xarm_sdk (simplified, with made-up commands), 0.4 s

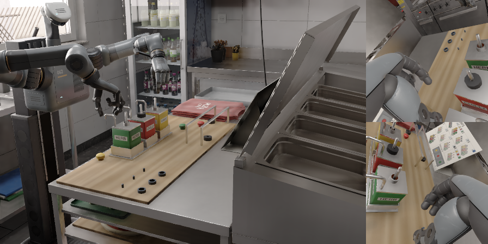R 528 -279 233, -2 -2 -100, 58 81 -3, 36, tips 17 21 124, 26 73 125, 6 73 125, -13 40 66. L 542 68 242, 0 -11 -99, -72 69 -7, 32, tips 17 -13 123, 27 -80 125, 6 -44 74, -13 -40 67. Base. Camera 1389 -1451 649, -41 86 -31, 90 43 -2
right.set_servo_cartesian([528.2, -279.4, 233.3, -178.5, -0.4, 144.2])
right.set_gripper_position(321)
right.move_thumb(16.9, 20.6, 123.7)
right.move_index(25.9, 73.4, 124.9)
right.move_middle(5.6, 73.3, 124.5)
right.move_ring(-13.1, 40.3, 66.3)
left.set_servo_cartesian([542.1, 68.5, 241.8, -175.8, -4.6, -134.2])
left.set_gripper_position(285)
left.move_thumb(16.8, -13.3, 123.2)
left.move_index(26.6, -80.0, 124.6)
left.move_middle(5.6, -43.9, 74.5)
left.move_ring(-13.1, -40.0, 66.6)
base.move(0.0, 0.0, 0.0)

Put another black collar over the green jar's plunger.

right.set_servo_cartesian([528.2, -279.5, 233.3, -178.5, -0.3, 144.2])
right.set_gripper_position(323)
right.move_thumb(17.0, 21.2, 123.6)
right.move_index(26.2, 73.2, 124.9)
right.move_ring(-13.4, 39.9, 66.1)
left.set_servo_cartesian([559.5, 119.7, 241.0, -174.6, -7.3, -116.9])
left.set_gripper_position(288)
left.move_thumb(16.9, -12.9, 123.3)
left.move_index(26.2, -80.2, 124.7)
left.move_middle(5.6, -44.2, 74.7)
left.move_ring(-13.2, -40.0, 66.7)
